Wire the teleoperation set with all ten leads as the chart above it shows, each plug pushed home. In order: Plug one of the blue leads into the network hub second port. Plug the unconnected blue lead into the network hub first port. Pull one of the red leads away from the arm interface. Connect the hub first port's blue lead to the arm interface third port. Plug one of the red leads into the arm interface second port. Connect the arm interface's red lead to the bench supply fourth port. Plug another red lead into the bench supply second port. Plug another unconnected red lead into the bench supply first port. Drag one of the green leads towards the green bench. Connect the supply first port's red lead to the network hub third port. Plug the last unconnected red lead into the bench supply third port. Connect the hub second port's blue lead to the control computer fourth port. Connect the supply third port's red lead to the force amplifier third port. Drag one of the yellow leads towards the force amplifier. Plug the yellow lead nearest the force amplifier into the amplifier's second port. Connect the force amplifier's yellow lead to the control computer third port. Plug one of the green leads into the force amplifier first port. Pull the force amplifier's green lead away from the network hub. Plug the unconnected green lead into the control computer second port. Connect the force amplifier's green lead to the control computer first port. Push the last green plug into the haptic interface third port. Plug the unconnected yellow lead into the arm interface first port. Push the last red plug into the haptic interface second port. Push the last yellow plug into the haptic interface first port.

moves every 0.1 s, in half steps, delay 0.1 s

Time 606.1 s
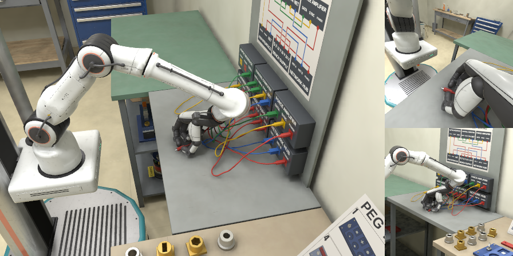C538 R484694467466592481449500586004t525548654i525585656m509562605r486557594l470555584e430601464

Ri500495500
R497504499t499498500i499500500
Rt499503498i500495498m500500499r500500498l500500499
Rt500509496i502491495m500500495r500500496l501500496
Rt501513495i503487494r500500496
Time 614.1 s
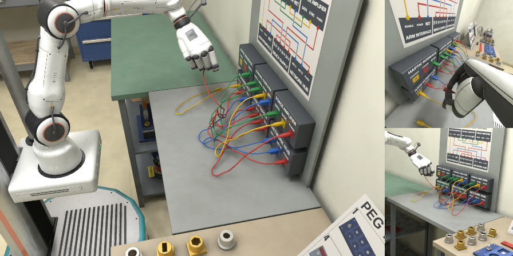C538 R515652537536592513529502404000t524553654i526578656m509564589r485561579l469560572e397584492

R515496496499534503500
R517494495499534503500
R517494495498534501500
R517494493498534501500
R517494493501536502500
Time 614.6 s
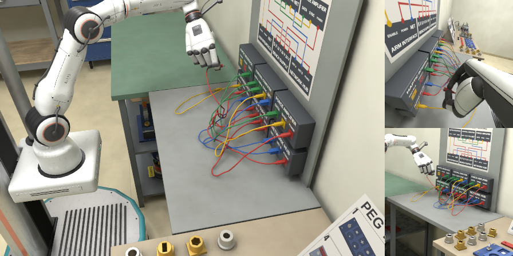C538 R519650535537593499497501400000t524553654i526578656m509564589r485561579l469560572e410593503

R517496493501534502500
R515496494499530503500
R511496495499528503500
R509500496500522500500
R507502497500512500500
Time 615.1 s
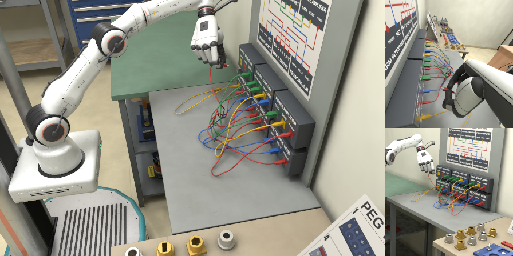C538 R523649534534593489468501405000t524553654i526578656m509564589r485561579l469560572e426610512

hold
Rt503521488i504480487m500500499
Rt503519490i504482489
Rt502515493i503486492m500501498r500501498l500501499
Rt502511494i502490494
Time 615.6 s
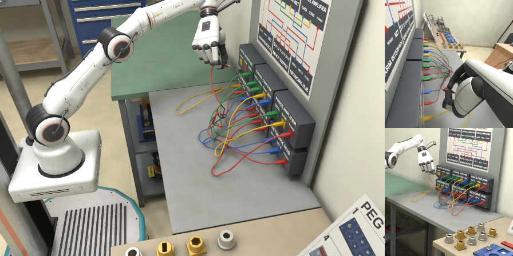C538 R524649534534593488465500406000t524553654i526578656m509564588r485561579l469560572e429615514

R497498497r500500499
R494498496i500489494m500499501l501499501
hold
hold
hold
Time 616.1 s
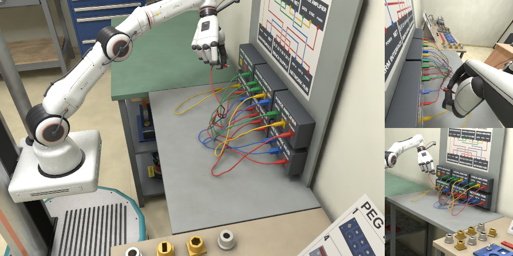C538 R524649534533593488465500406000t524553654i526578656m509564588r486561579l468559572e429614514

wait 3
R504500494497488499500
R509502492493476499500
R510502493494472496500t502514493i503487493m500500501r500500501
R511502495493470494500t502516492i503485491
R510502493493470494500t502518490i503483489
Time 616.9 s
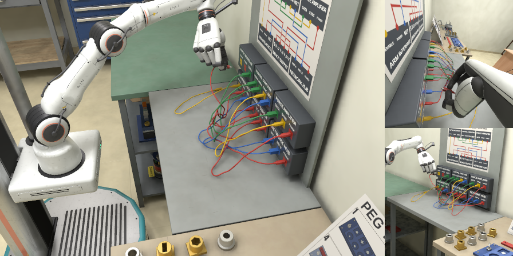C538 R526650533536593489478497402000t524553654i526578657m509564588r486561579l468559572e424607511

R510502493494470496500t503521489i504481488
R510502493492470497500t503523487i504478486
R510502493492470497500t503524486i502478485
R511502495494472496500
R514500496497478497500
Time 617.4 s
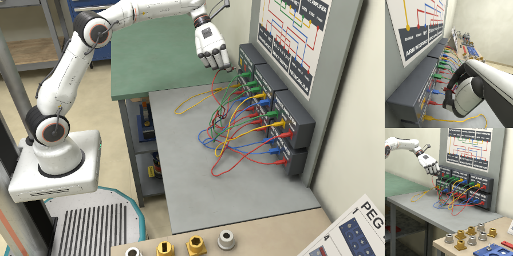C538 R530652532541591493506489401000t524553654i526578657m509564589r486561580l468559572e415597505

R517500499497488499500
R520498500499496498500
R522498499t504520489i504480488m500500499r500500499
R522498499t503516492i503484491m500501498r499501498l500501499
R513498501t502512494i502488493m500501497r499501497l500501498
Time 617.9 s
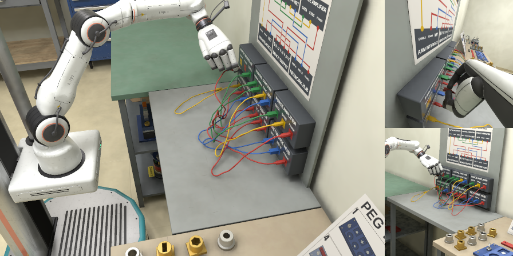C538 R535652532543590495516487402000t524553654i526578657m509564589r486561579l469559572e415597504

Rt502511495i502489494m500501499r500501499l500500499
Rm500500501l501500501
hold
hold
Rr500499501l501499501
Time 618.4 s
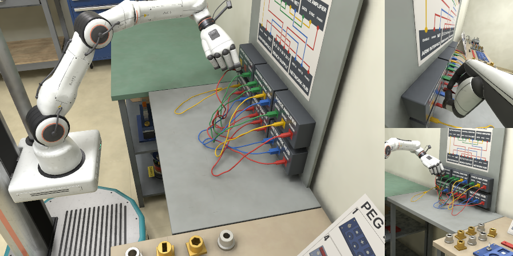C538 R537652532543590495516487402000t524553655i526578657m509565588r486562578l468560571e417598505

hold
R499496498
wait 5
R501498497
R504498498
R506498499
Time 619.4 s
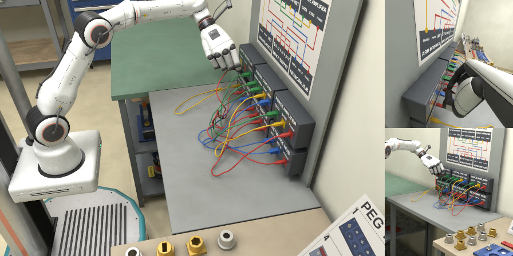C538 R537652532543590495516487402000t524553655i526578657m509565588r486561579l469559572e417598505

R504498500
R502498499
hold
hold
R501498497
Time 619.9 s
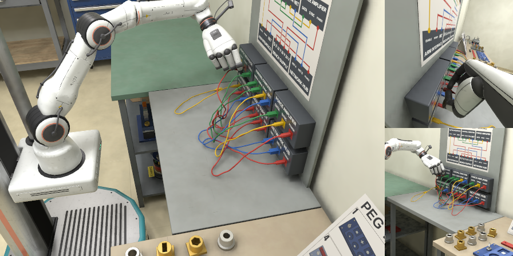C538 R539652533543590495516487402000t524553655i526578657m509565588r486561579l469559572e418599506

R504498498
Rt502512494i502488493m500499501
Rt503514493i503486492
Rt503517491i503484490
Rt503519489i504481488
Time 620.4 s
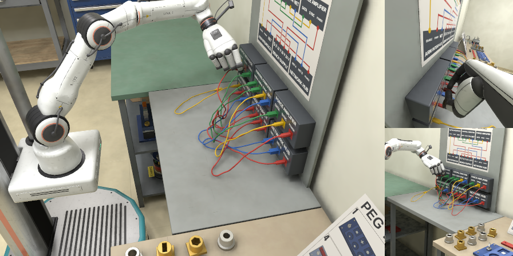C538 R539653533543590495516487402000t524553655i527578657m509564589r486561579l469559572e418600506

Rt504521488i503479486
hold
R499496498t505522487i504478485
Rt505523487i505477485
hold
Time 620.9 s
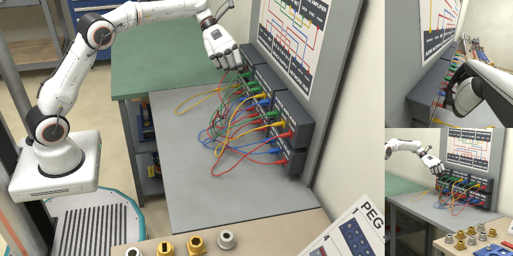C538 R539653533543590495516487402000t523553654i526578657m509564589r486561579l469559572e418600506

R502496499501502497500
R504496500500504496500
R507498501500506496500
R512496502
R513496501499502498500
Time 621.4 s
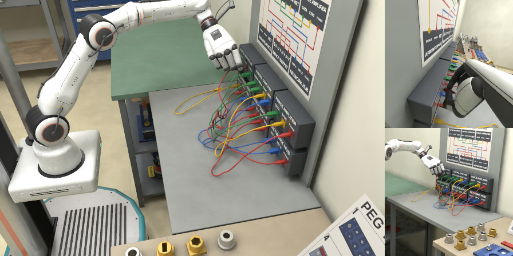C538 R540653533545589494513487402000t523554654i526578657m509564589r486561579l469559572e419601507

R515496500499502498500
R515498500
hold
hold
Rt503513493i503487492
Rt500501499i500498499
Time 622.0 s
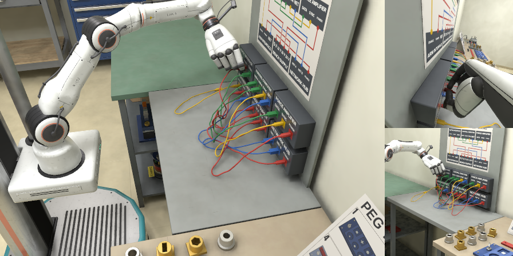C538 R541653534545589493511487402000t522554654i526579657m509564589r486561579l469559572e421603508

Rt500499500i500501500
Rt501498500i499501500
R501500497501500502500t501497500i500502500
Rt500497500i499503500
Rt501494501i499507500m500499505r500499502l500499502
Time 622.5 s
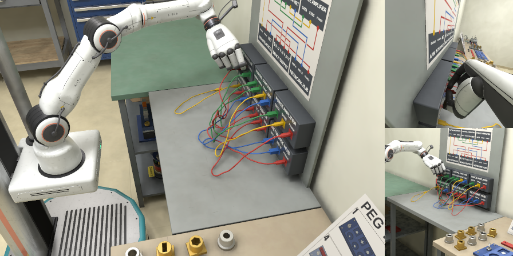C538 R543652534545589493512487402000t522552654i526580657m509564589r486561579l469559572e422604508

Rt501497501i499505500m500498510r500499506l501497508
Rt502499500m500497511r500498505l501498505
Rm500500509r500497509l502497505
Ri500499500m500500503r500499505l501498504
Rm500500503r499501505l501498504
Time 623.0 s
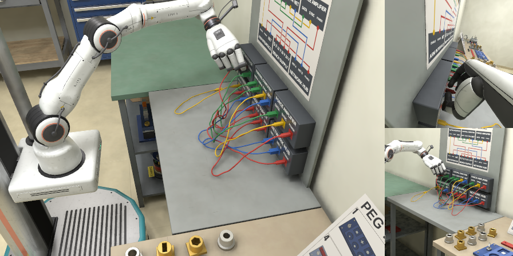C538 R543653534545589494512487402004t524548654i525587657m509561601r486559586l469556578e422604508

R497498497i500499499m500500503r500500503
Rl500500502
R495496498m500501502r500499502l500501502
R489492496r500499502
R480488493
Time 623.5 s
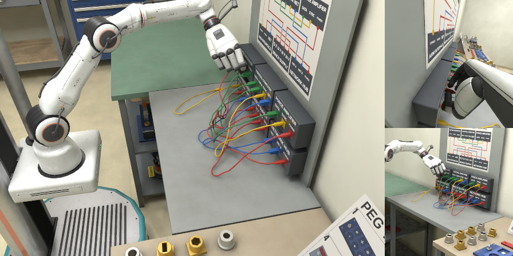C538 R542652534545589494512487402004t524548654i525586656m509561604r486558592l469554583e421603508

R466482493
R457478492
R457478490
R467484490
R482490495
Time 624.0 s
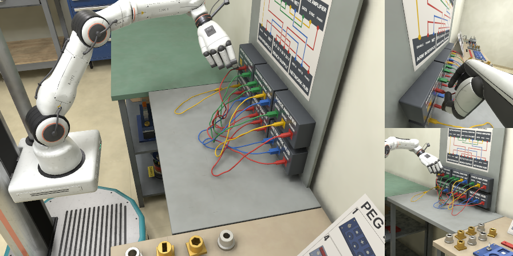C538 R533648532546589494512487402004t524548654i525586656m509562605r486557594l469555584e414596504

hold
hold
R498498496
R486492497
R458482503
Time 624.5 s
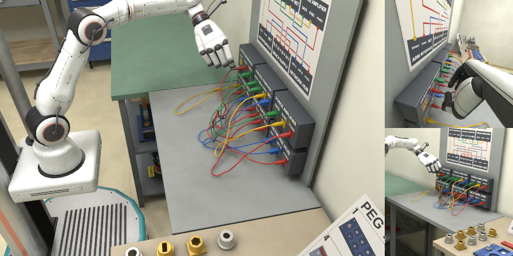C538 R531647531545589494512487402004t524548654i525586656m509562605r486557594l469555584e413595504

R443478520503496501500
R451486549506488504500
R464496574510484509500i500499500
R469500585513482510500
R469510585512482508500
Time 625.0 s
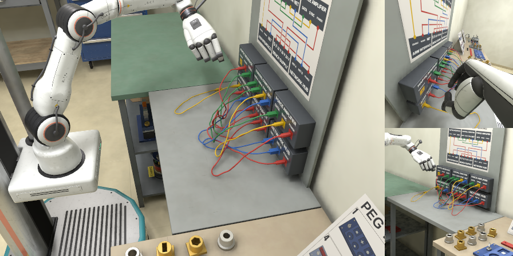C538 R520644542543590501519492402004t524548654i525586656m509562605r486557594l469555584e406591503

R470530576511484506500
R478554555509488505500
R490578526
R498594505
R499600498
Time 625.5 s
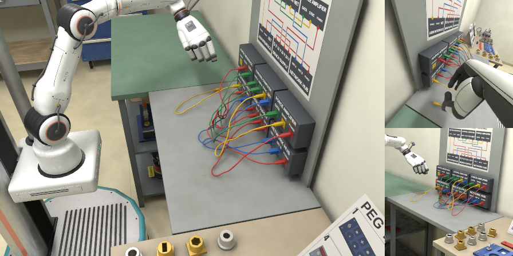C538 R514656560537592512531500405004t524548654i525585657m509562605r486557594l469555584e405592507

R498594496
R497588497
R497566497
R497530497
R498504496
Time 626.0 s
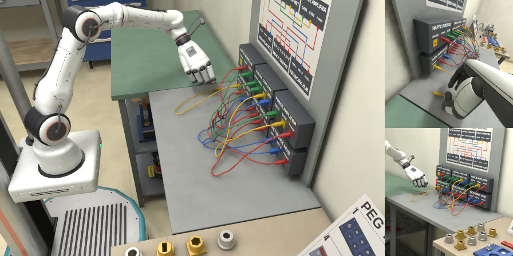C538 R514681560538592512531500405004t524548654i525585657m509562605r486557594l469555584e407595510

R499496498
hold
R507504501
R526514504
R535524507
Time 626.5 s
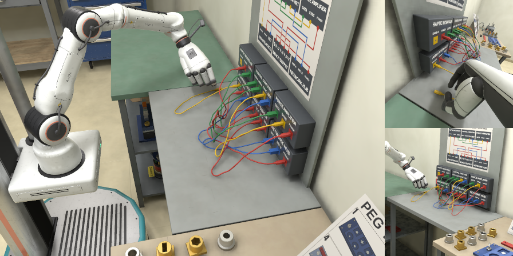C538 R514682560537592513531500405004t524548654i525585657m509562605r486557594l469555584e408596510

R531530506
R519528503502502499500
R506528499
R500526500
R497522499
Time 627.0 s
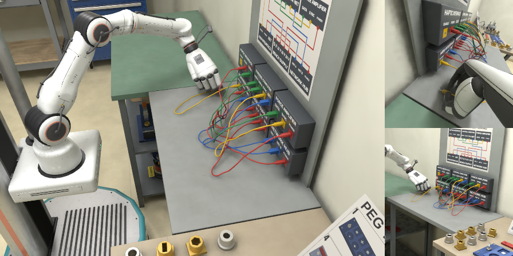C538 R521690562537592512530501405004t524548654i525585657m509562605r486557594l469555584e414602514

R497514499
hold
R499500498
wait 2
Rt500504500i500495500
R499502498
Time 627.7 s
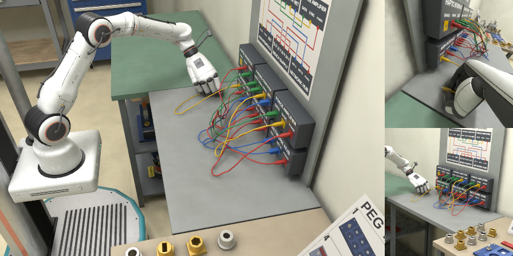C538 R521694562537592513530501405004t524548654i525585656m509562605r486557594l469555584e414602515

hold
Rt500498500i500501500
Rt501503499i501496498m499500499r500500498l501501499
Rt501508497i502491496m500500496r500500496l501501496
Rt501512495i502488494m500500495r500500496
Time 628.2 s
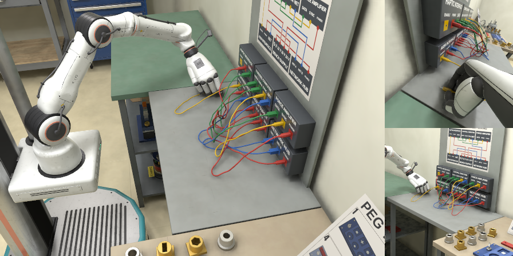C538 R521694562537592513530501405000t525551653i526581656m509562604r486557593l470556584e414602515

Rm500500495r500500496l501501496
Rt501512495i501490495m500500495r500500496l501501497
Rm500500496r500500496l501501497
R498498496t502514494i503487494m500500496r500501496l500501497
R498488496t503521489i504481489m500500496r500501496l500501497
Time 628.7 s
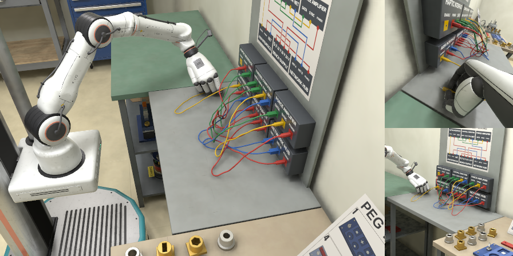C538 R521694562537592513530501405000t525553653i526579655m509562596r486557586l470557578e414602515

R498474496t503522488i504480488m500500496r499501496l500501497
R497466497t502520490i502482490m500500496r499501496l500501497
R495466493500502500500t502515493i502486493m500501496r499501496l500501497
R492462491500514500500t501511495i501489495m500501496r500501497l500501497
R490456487500526500500t501510495i500490495m500502498r500502498l500501498
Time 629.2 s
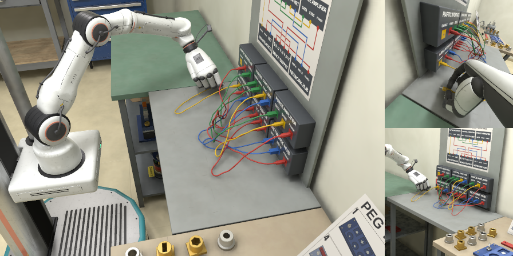C538 R520687561537592512528501404000t524553654i526579656m509562590r486558580l469559573e413601513

R487452486500530500500t502512494i502489494
R488450483500532500500t502514493i502487493r499503500
R489448481498532501500t502517491i503484491l500500501
R492446477498532501500t503519490i504482490
R499438472500530500500t503521488i504480488
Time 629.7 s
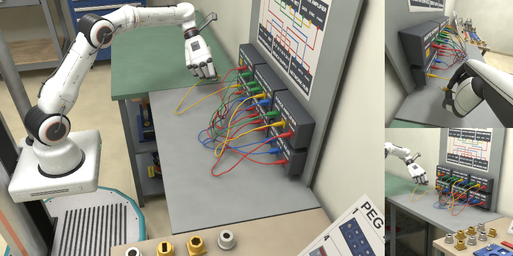C538 R518673557539592501500501400000t524553654i526579656m509564588r485561579l468560572e415604516

R505430465500528500500t504523486i505478486
R508432464498524501500
R512442467498522501500
R507466480
R503490492500504500500
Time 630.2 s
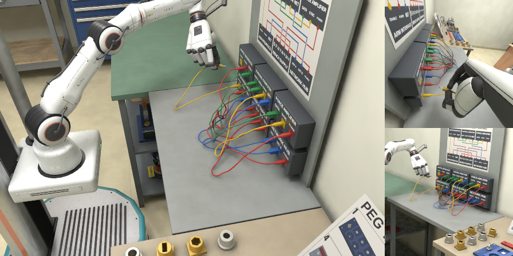C538 R520657548538592492478501403000t525553654i526578656m509564588r485562579l468560572e422610517

hold
R498498496t503520489i504482489r500500499l501500500
R500496496497498499500t502516492i503486492m500501498r500501497l500500498
R508492492493488499500t502511494i502490494
R516490487491474499500t502510495i502490495m500500499r500500499l501500500
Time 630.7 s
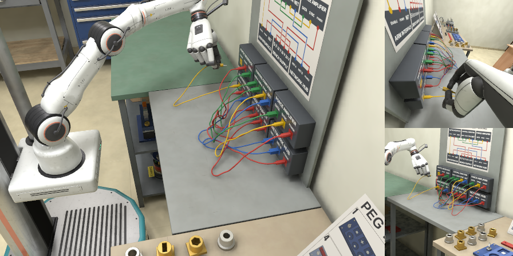C538 R520656548538592492478500403000t525553654i526578656m509564588r485562579l468560571e422611517

R522486484490468498500t502512494i502489494m500500501r500500501
R522486484488468498500t502514493i502487493m500499502
R519488488488468498500t502517491i503485491r500500501
R517490488490468498500t503519490i504483490l501499501
R518490492493478499500t503521488i504480488
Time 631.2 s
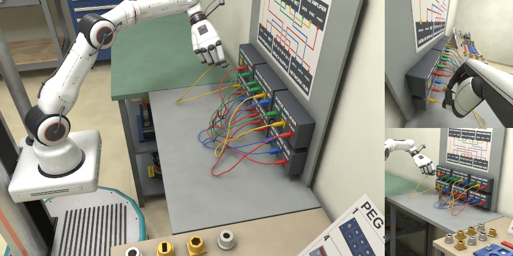C538 R526654545541591493508489401000t525553654i526578656m509564588r486562579l469560571e417603512

R522492495497490497500t504524486i505478486
R523496499t503522488i504480488
R522496501t502518490i503484490m500501499r500500499l500501499
R513496501t502514493i502488493m500501498r499501497l500501498
Rt501510495i499490495r499501498l500501499
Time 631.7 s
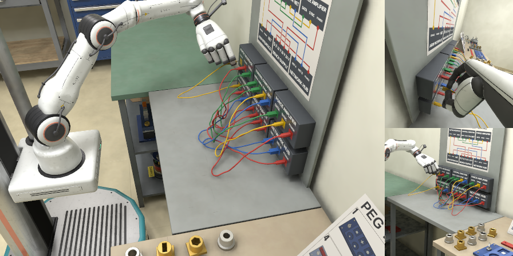C538 R533653545542590494516486402000t525553654i531578657m509564588r486562579l468560571e418603512

Rm500499500
Rt502511494r500500501l501499501
Rm500500502r500499501
Rl501499501
hold
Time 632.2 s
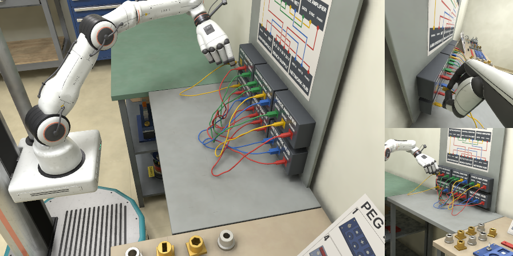C538 R533653545543590494515486402000t524553654i526579657m509564588r485561578l468559571e418603512

hold
hold
hold
hold
hold
